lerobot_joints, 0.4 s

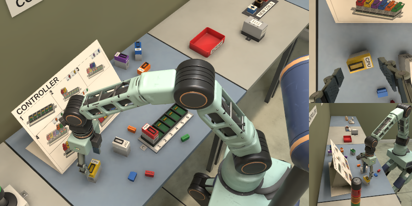R joints -24 27 -10 98 5 55 9, 514 137 109, 1 0 -100, 4 -100 0, 76. Torso joints 239. Base. Camera 101 604 1167, 23 -58 -79, -93 -37 0
{"j1.pos": -23.7, "j2.pos": 27.2, "j3.pos": -10.1, "j4.pos": 97.6, "j5.pos": 5.3, "j6.pos": 55.3, "j7.pos": 9.3, "grip.pos": 55, "t1.pos": 238.5, "forward.pos": 0.0, "left.pos": 0.0, "turn_left.pos": 0.0}

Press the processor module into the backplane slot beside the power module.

{"j1.pos": -23.3, "j2.pos": 30.0, "j3.pos": -9.4, "j4.pos": 99.5, "j5.pos": 5.7, "j6.pos": 50.7, "j7.pos": 8.1, "grip.pos": 55, "t1.pos": 238.5, "forward.pos": 0.0, "left.pos": 0.0, "turn_left.pos": 0.0}
